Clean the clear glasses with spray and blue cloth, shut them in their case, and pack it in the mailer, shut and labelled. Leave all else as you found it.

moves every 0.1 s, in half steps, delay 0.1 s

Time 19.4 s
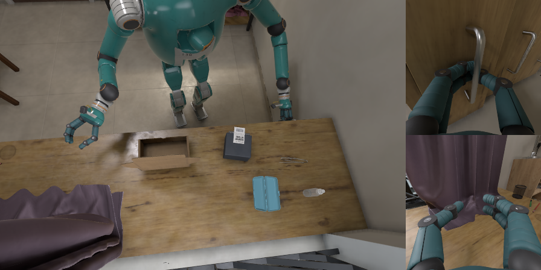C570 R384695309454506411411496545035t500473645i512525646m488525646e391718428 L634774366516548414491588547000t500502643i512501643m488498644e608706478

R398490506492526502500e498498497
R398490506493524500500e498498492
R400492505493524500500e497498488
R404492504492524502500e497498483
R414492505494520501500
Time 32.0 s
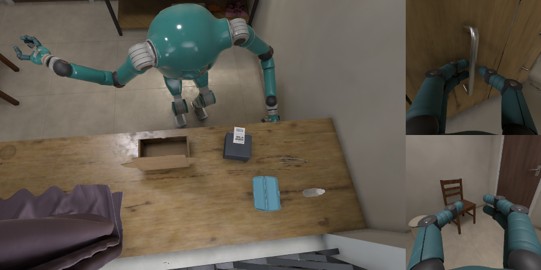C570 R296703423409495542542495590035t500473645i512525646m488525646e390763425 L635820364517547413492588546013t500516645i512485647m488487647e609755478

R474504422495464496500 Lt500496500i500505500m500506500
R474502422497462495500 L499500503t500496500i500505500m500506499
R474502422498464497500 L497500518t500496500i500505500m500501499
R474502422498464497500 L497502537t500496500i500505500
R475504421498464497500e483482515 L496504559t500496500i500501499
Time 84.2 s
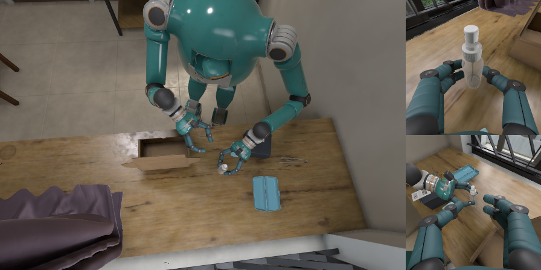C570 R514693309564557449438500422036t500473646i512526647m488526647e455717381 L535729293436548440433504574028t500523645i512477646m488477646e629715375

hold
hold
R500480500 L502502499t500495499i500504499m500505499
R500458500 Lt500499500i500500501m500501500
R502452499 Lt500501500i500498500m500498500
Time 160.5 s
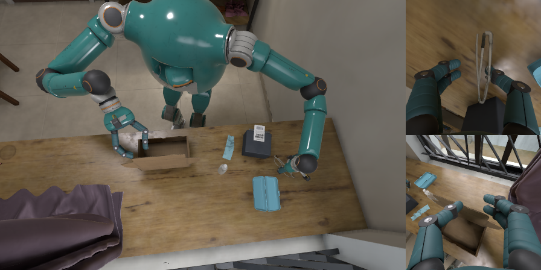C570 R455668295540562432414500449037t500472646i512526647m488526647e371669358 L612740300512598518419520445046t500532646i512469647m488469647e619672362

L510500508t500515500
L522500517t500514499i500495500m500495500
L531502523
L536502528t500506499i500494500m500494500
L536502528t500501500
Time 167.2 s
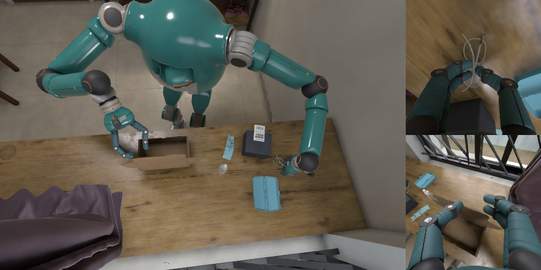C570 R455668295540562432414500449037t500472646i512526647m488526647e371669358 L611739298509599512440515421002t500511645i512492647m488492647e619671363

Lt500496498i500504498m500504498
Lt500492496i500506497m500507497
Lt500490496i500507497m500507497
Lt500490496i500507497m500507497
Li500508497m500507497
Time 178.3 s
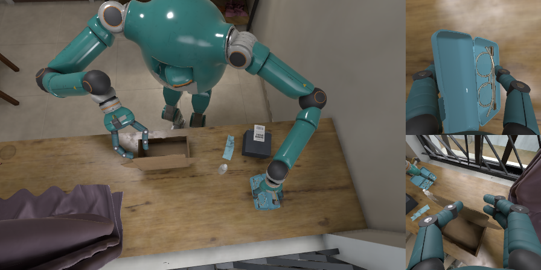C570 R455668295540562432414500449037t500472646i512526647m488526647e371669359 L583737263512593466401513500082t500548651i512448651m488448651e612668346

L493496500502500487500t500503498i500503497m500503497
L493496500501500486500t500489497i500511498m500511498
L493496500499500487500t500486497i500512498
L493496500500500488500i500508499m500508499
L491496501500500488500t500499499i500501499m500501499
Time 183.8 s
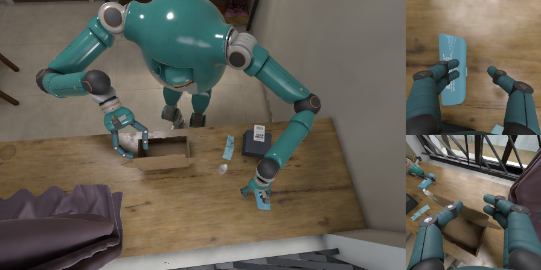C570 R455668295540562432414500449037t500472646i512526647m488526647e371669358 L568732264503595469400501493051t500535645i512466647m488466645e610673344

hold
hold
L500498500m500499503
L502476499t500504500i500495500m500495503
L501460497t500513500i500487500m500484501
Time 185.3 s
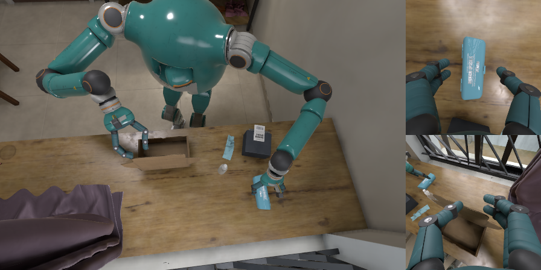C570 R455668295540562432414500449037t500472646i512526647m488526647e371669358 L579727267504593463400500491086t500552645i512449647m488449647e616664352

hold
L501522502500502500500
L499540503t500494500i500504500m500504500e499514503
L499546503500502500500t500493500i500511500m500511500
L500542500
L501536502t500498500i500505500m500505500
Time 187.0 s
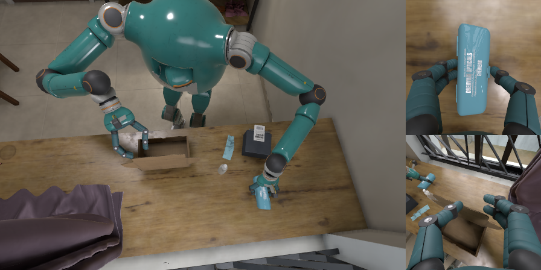C570 R455668295540562432414500449037t500472646i512526647m488526647e371669358 L579739268503593463400500492058t500539645i512465647m488464647e615671353

Lt500478496i500515497m500516497
hold
Lt500479496i500516497m500517497
Li500517497
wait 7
L500486500
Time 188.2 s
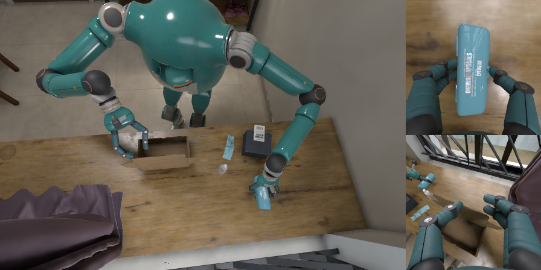C570 R455668295540562432414500449037t500472646i512526647m488526647e371669358 L579739268503593462400500492054t500537645i512466646m488465647e615671353

L500470500
L500456500
L500448500
L500448500
L500454500
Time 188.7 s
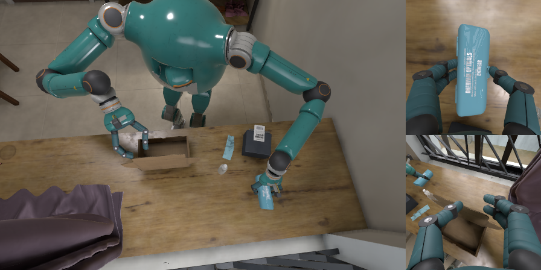C570 R455668295540562432414500449037t500472646i512526647m488526647e371669358 L580728268503593462400500492054t500537645i512466646m488465647e617664353

L500474500
hold
hold
R474500492500498500500t500497500i500504500m500504500 L477478509500508500500
R447502486501496502500t500496500 L451456520500518500500
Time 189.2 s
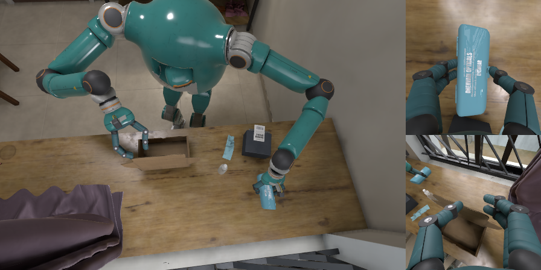C570 R453668294541562433414500448037t500472646i512527647m488526647e370669360 L578723269502593463400500494054t500537645i512466646m488465647e617661353

R425510480501494502500i500504500m500504500 L438442529500522500500
R414518475501494502500 L430436531500526500500
R412528474503494501500 L427432530500528500500e495464489
R413536473503494501500 L428434532503528501500
R413538473501492502500 L428434532503526501500
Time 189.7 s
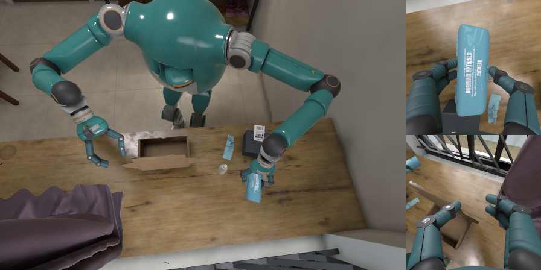C570 R430674288544564437418500443045t500468646i512530647m488530647e360671374 L558705277493593463402500519054t500537645i512466646m488465647e616652350

R413540473501492502500 L427434530500526500500
R412540474501494502500 L425434531500528500500
R413540476501494502500 L426434533501528502500
R413540473501494502500 L426434533501528502500
R414540475501494502500 L425440534501528502500
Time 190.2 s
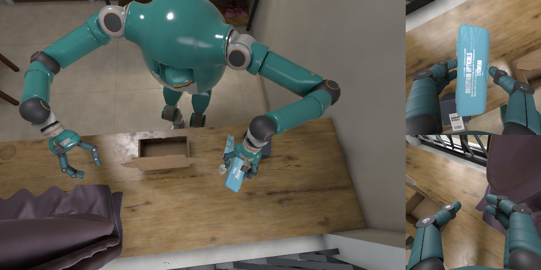C570 R406685281548565441422500438045t500468646i512530647m488530647e356674382 L538686286484593466410500544054t500537645i512466646m488465647e611650341

R416540474501492502500 L421446536501532502500
R417540476501492502500 L419452540502534499500
R424536479501494502500 L418460543502536499500
R434530480499496503500 L418466543501536502500
R446524484500496504500 L419468545501536502500
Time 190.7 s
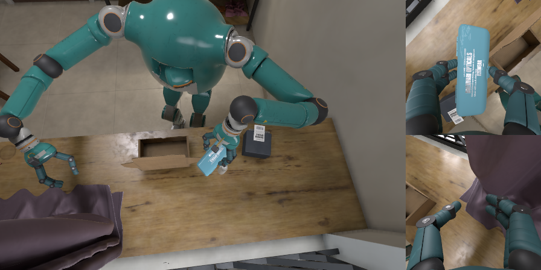C570 R385696275551566445426500433045t500468646i512530647m488530647e358676379 L515674297474593473429500570054t500537645i512466646m488465647e597652324

R457520487 L419468545500536500500e439480450
R477512493 L419468545500536500500e437472454
R493502497500500500500 L419470545501536502500
R498502501 L416486542501538502500
L419508536501536502500
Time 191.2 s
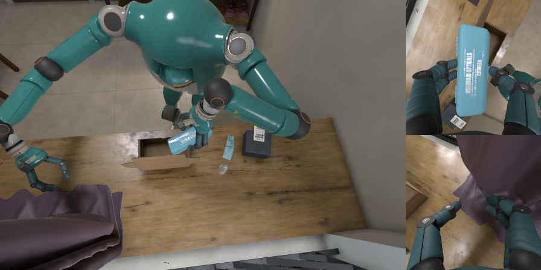C570 R379698273551567446427500431045t500468646i512530647m488530647e360676377 L492666310466593484458501591054t500537645i512466646m488465647e577649310

L431544526501528502500
L446576514500520500500
L456594505500516500500
L462598502501514502500
L466598502501514502500
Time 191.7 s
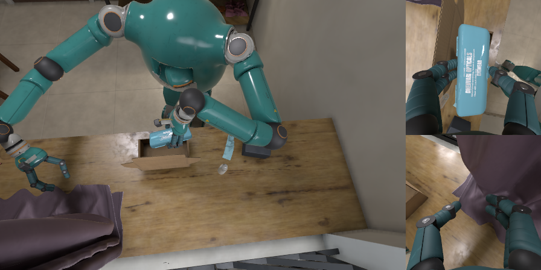C570 R379699273551567446427500432045t500468646i512530647m488530647e359676377 L477686314464593492477500597054t500537645i512466646m488465647e566662307

L466596502498512501500
L468588501498512501500
L472578501500510500500
L477564500500508500500
L482550502500506500500
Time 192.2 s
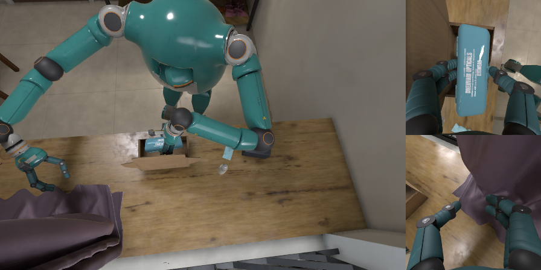C570 R379698273551567446427500432045t500468646i512530647m488530647e359676377 L468709315463593496488500599054t500537645i512466646m488465647e562676309

L491528501500504500500
hold
L500500500
hold
L499504498
L501526490
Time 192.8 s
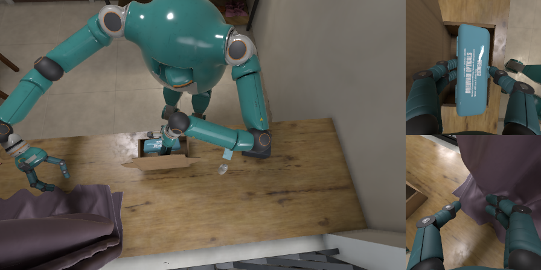C570 R379698273551567446427500432045t500468646i512530647m488530647e359676377 L467713315463593496490500599054t500537645i512466646m488465647e561678310

L504550484
L504566484
L503574486
L500568493
L501556497
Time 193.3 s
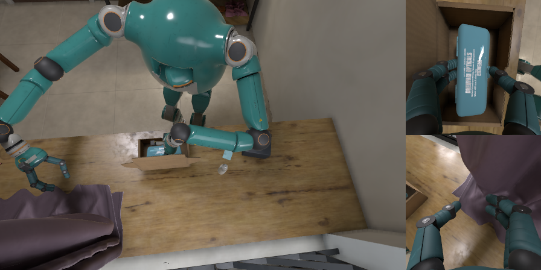C570 R379699273551567446427500432045t500468646i512530647m488530647e359676377 L468731311463593496490500599054t500537645i512466646m488465647e564687315

L500544500
L500532500
L500516500
hold
hold
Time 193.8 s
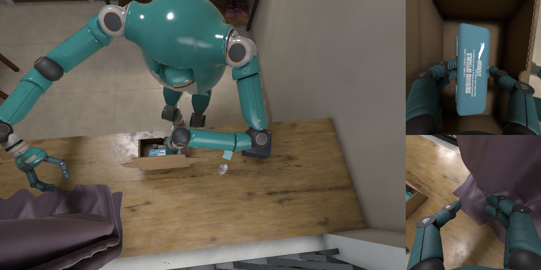C570 R379698273551567446427500432045t500468646i512530647m488530647e359676377 L467738311462593496490500599054t500537645i512466646m488465647e564690317

Lt500484497i500512498m500513498
L502500499t500495499i500504499m500504499
Lt500501500i500499500m500499500
Lt500502500i500498500m500498500
Lt500503500i500497500m500497500
L500496500t500503500i500496500m500496500
L500476500t500503500
L498448501t500503500i500496500m500497500e497470483
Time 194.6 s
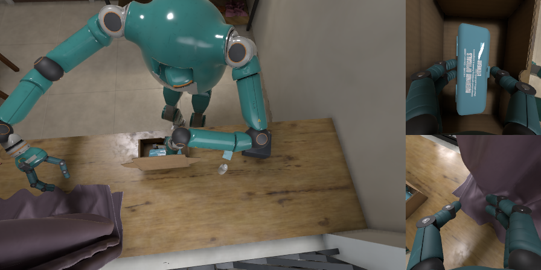C570 R379699273551567446427500432045t500468646i512530647m488530647e359676377 L468736311463593496490500599063t500541645i512462646m488461647e564689316

L498426504t500501500
L497414507
L499416510t500499500
L498428513
L498458508
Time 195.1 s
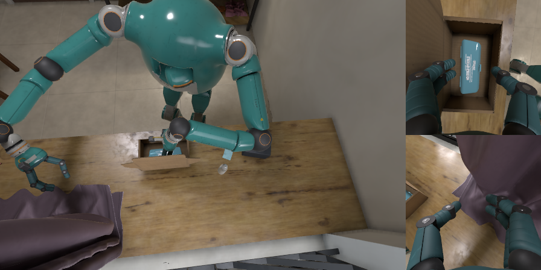C570 R379698273551567446427500432045t500468646i512530647m488530647e360676377 L467714313463593496490500599065t500542645i512460646m488459647e562679311

L499486503500500500500
hold
hold
L515472509501506502500t500496500i500504500m500504500
L530442519500514504500t500497500i500503500m500502500
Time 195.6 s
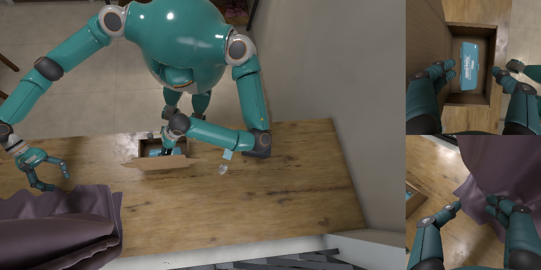C570 R379699273551567446427500432045t500468646i512530647m488530647e360676377 L469710314462593497491500600064t500541645i512460646m488460647e563677310

L539422525500520507500t500490499i500508500m500507499
L545414528501524506500t500498500i500502500m500502500
L545410528501524506500t500491499i500507499m500508499
L547410527502524508500t500502500i500499500m500500501
L557416521501520509500m500499500
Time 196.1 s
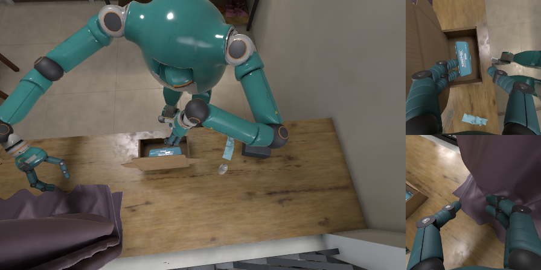C570 R379699273551567446427500432045t500468646i512530647m488530647e360676377 L481687322456590506512500599049t500533645i512467646m488467646e575665311

L566424509502516511500t500504501
L579448484503506512500
L588476463502494515500
L590498448502486515500
L587512440501484513500
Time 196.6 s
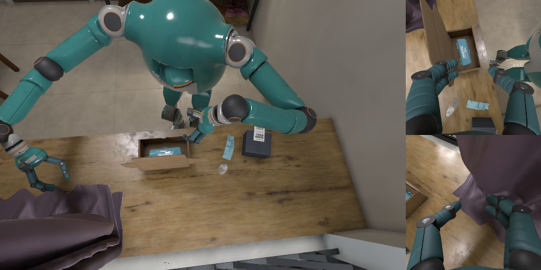C570 R379698273551567446427500432045t500468646i512530647m488530647e360676377 L503675316444583507513501599056t500537646i512465646m488464646e600660328

L585518439501482513500
L583520440501480513500
L583530447500476516500e545542581
L579544457499472517500e534564582
L569556472496468516500e525574588
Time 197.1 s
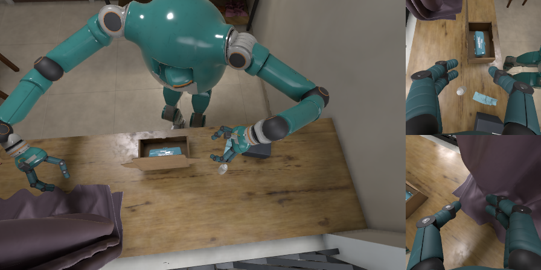C570 R379698273551567446427500432045t500468646i512530647m488530647e360676377 L525682300432573493491501600056t500537646i512464646m488464646e615669351

L555564487495466515500
R500500500 L542570503495466515500
L534572510495466515500
L532574513494466513500
L532572513494466513500
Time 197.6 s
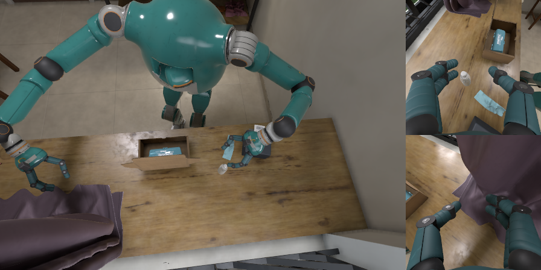C570 R379698273551567446427500432045t500468646i512530647m488530647e360676377 L538701300429562467459502591056t500537646i512464646m488464646e616690379

L532570513494468513500
L529570513494468513500
L524564513494470513500
L521552511495476510500
L510530505499488505500
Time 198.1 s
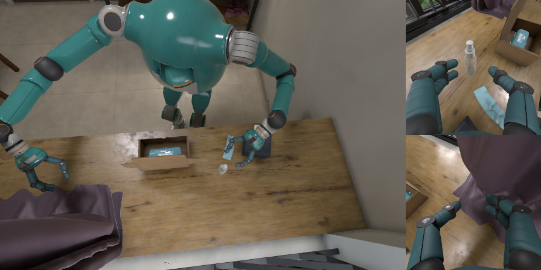C570 R379698273551567446427500432045t500468646i512530647m488530647e360676377 L545718302435550443435501576056t500537646i512464646m488464646e606703405

L503510501
hold
L500500500500500500500
L496502498
L484516482
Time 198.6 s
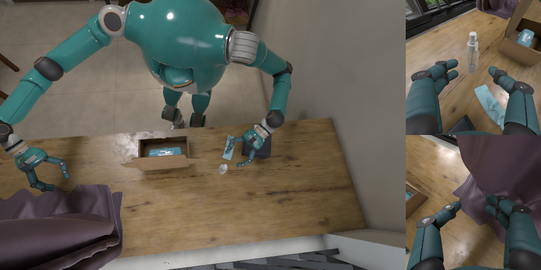C570 R379698273551567446427500432045t500468646i512530647m488530647e360676377 L546719302435550443434500575056t500537646i512464646m488464646e605704406

L472530466t500497499i500503500m500504500
L467534461t500496499i500502500m500502500
L466532464t500497500i500503500m500503500
L472526473t500497500i500502500m500502500
L480518482t500493499i500506499m500506499
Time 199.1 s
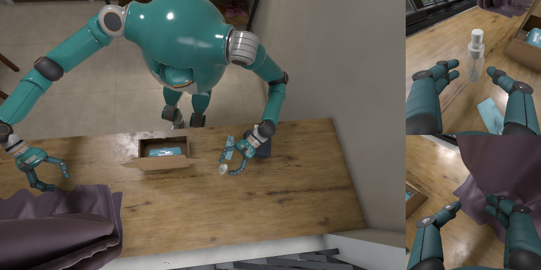C570 R379698273551567446427500432045t500468646i512530647m488530647e360676377 L537728293435550443434500575050t500533645i512467646m488466646e601710396

L489510490t500500501i500501500m500501500
Lt500502500
hold
Lt500495500i500504500m500504500
Lt500495500
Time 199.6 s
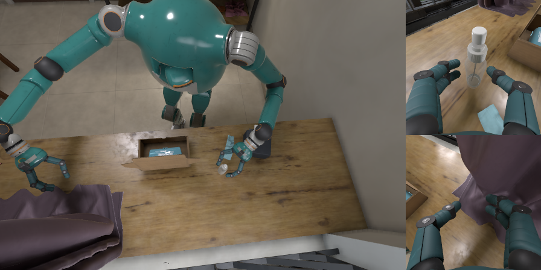C570 R379698273551567446427500432045t500468646i512530647m488530647e360676377 L536729292435550443434500575047t500533645i512469646m488468646e600711394

hold
Lt500495500i500504500m500505500
Lt500495500i500504500m500504500
Lt500495500i500504500m500504500
Lt500495500i500504500m500504500
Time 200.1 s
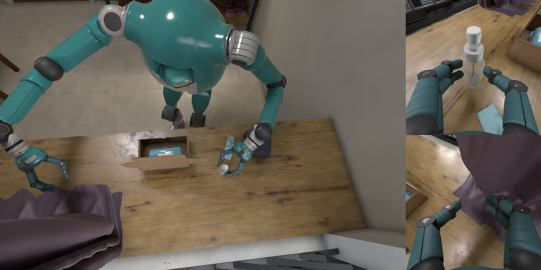C570 R379698273551567446427500432045t500468646i512530647m488530647e360676377 L536729292435550443434500575032t500524645i512475646m488475646e600711395

Lt500495500i500504500m500504500
Lt500501500i500499500m500501500
Lt500496498i500502499m500502499
Lt500492497i500506498m500505498
Lt500488496i500508498m500507498
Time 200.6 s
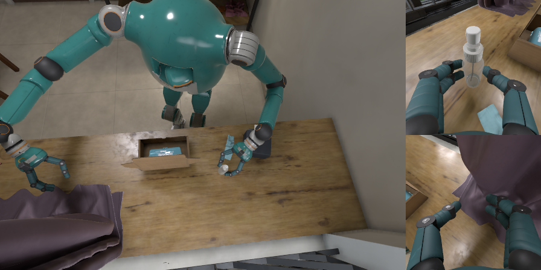C570 R379698273551567446427500432045t500468646i512530647m488530647e360676377 L536729292435550443434500575030t500523645i512476646m488476646e600711395

Lm500508498
hold
Li500508498
hold
hold
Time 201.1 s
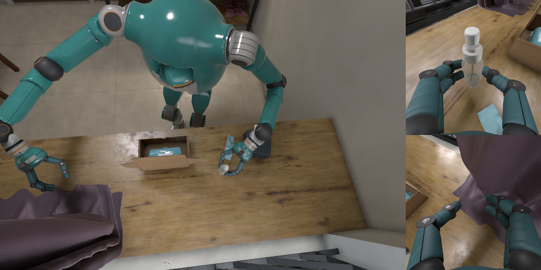C570 R379698273551567446427500432045t500468646i512530647m488530647e360676377 L536729292435550443434500575028t500522645i512477646m488477646e600711395

hold
hold
hold
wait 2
L500488500
L500474500
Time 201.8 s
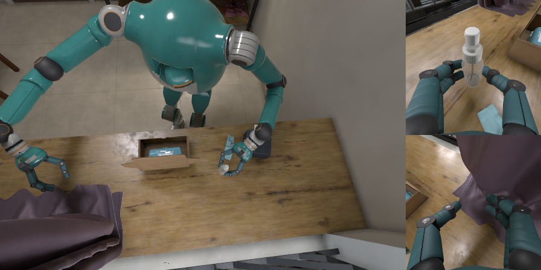C570 R379698273551567446427500432045t500468646i512530647m488530647e360676377 L536728292435550443434500575028t500522645i512477646m488477646e600711394

L500466500
L500466500
L498478501
hold
hold
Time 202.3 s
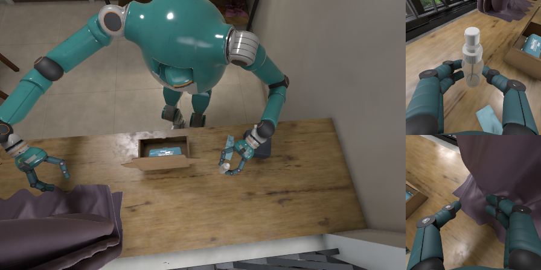C570 R379698273551567446427500432045t500468646i512530647m488530647e360676377 L536721292435550443434500575028t500522645i512477646m488477646e602710393

hold
L526498489500490500500
L556496477500478500500
L576496470502472499500e498502515
L589496465501468497500
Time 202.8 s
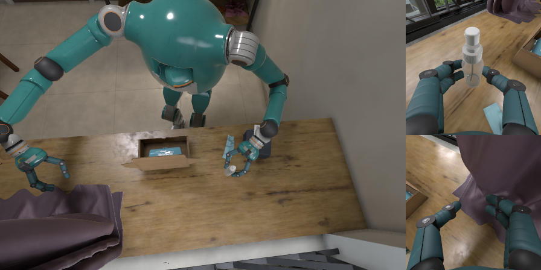C570 R379698273551567446427500432045t500468646i512530647m488530647e360676377 L546721288443551435425500566028t500522645i512477646m488477646e602709395

L594496462501466497500
L594494462500464500500
L594494462500464500500
L595494463501466497500
L595496468501466497500
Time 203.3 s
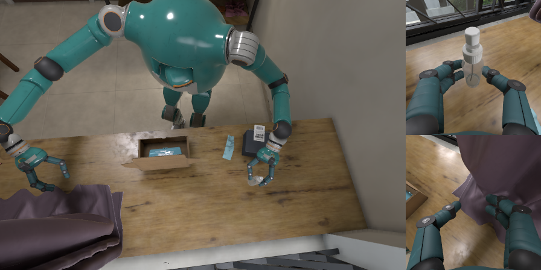C570 R379698273551567446427500432045t500468646i512530647m488530647e360676377 L573720277468552421407500538028t500522645i512477646m488477646e602710394

L597498471502464499500
L600500479502464499500
L601502485501464497500
L600506488501464497500
L600506488501464497500
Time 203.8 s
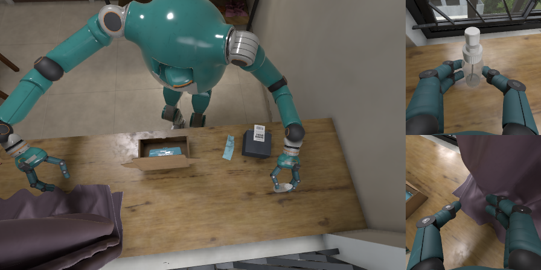C570 R379698273551567446427500432045t500468646i512530647m488530647e360676377 L602720271496553415400501505028t500522645i512477646m488477646e600711392

L600504488501464497500
L599504489501466497500
L590504490500468500500
L581506490500472500500
L559520492501480497500
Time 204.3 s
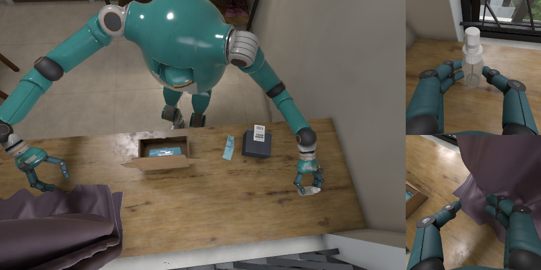C570 R379698273551567446427500432045t500468646i512530647m488530647e360676377 L628722268522554419403502475028t500522645i512477646m488477646e599713385

L537532496501486497500
L516536500
L504526500
L500516500
hold
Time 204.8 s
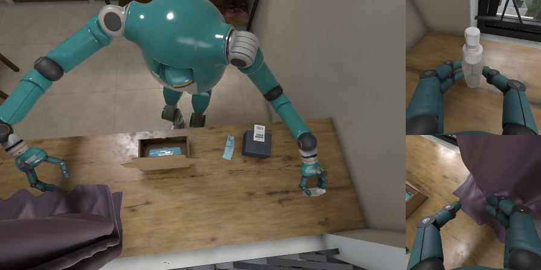C570 R379698273551567446427500432045t500468646i512530647m488530647e360676377 L634729268528554421405503469028t500522645i512477646m488477646e596715384

hold
hold
L500502500
L500504500
hold
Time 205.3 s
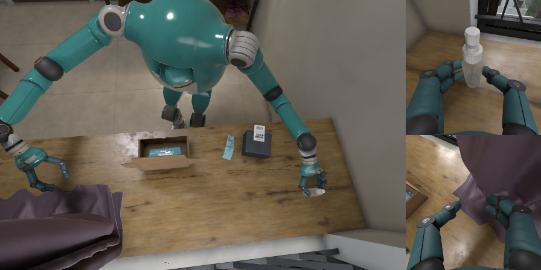C570 R379698273551567446427500432045t500468646i512530647m488530647e360676377 L633730268528554420405503469028t500522645i512477646m488477646e596715384

hold
Lt500495499i500504499m500504499
L500500500t500501500i500500501m500501500
Lt500502500i500498500m500498500
Lt500503500i500497500m500497500
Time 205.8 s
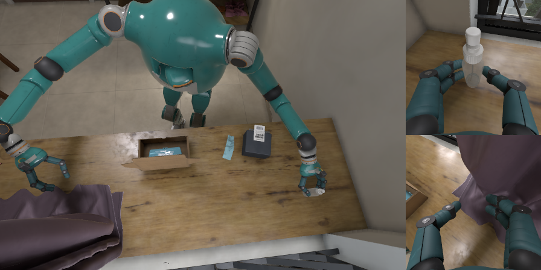C570 R379698273551567446427500432045t500468646i512530647m488530647e360676377 L633730268528554421405503469031t500524645i512476647m488476646e596715384

Lt500503500i500496500m500496500
Lt500509500i500492500m500492500
Lt500512500i500490500m500489500
L499496503i500491500
L493486519
